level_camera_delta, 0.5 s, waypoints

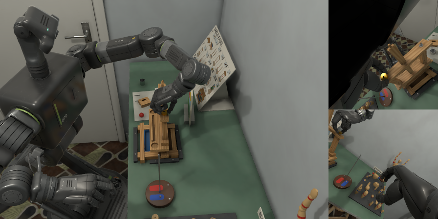R -178 711 372, 42 91 6, 90 -42 14, 46, tips 15 16 124, 24 77 125, 6 77 125, -10 40 66, -21 39 59. L -1 726 726, 1 100 0, 99 -1 -12, 17, tips 15 -32 124, 23 -62 125, 7 -65 125, -10 -43 56, -22 -42 51. Base. Camera 1021, 0 71 71, 100 0 0

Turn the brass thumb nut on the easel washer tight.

R500500500500500500499t500500500i500500500m500500500r500500500l500500500 L500501500500500500505t500503500i500497501m500497500r500500500l500500500 B500500500
